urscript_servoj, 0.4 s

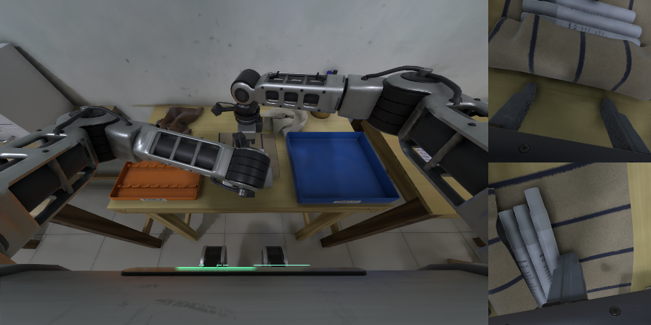R joints 78 12 -94 79 80 -82 -22, 463 -8 17, 0 0 -100, 100 -1 0, 0. L joints 67 13 -97 120 -136 97 106, 328 -8 20, 37 0 -93, -1 -100 0, 80. Torso joints 330. Base. Head 0 56. Camera 111 0 441, 56 0 -83, 0 -100 0
servoj([1.3666, 0.2059, -1.6439, 1.3739, 1.3963, -1.4235, -0.3753]) # right
rq_move(255) # right
servoj([1.1756, 0.2352, -1.6933, 2.0959, -2.3790, 1.6942, 1.8478]) # left
rq_move(70) # left
set_torso([0.330])
set_base([0.000, 0.000, 0.0000])
set_head([-0.0013, 0.9798])

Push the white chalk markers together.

servoj([1.3636, 0.2206, -1.6474, 1.4235, 1.3888, -1.4255, -0.3394]) # right
servoj([1.1653, 0.2285, -1.7018, 2.1192, -2.3875, 1.7148, 1.8737]) # left
set_base([0.000, 0.000, 0.0001])
set_head([-0.0033, 0.9777])
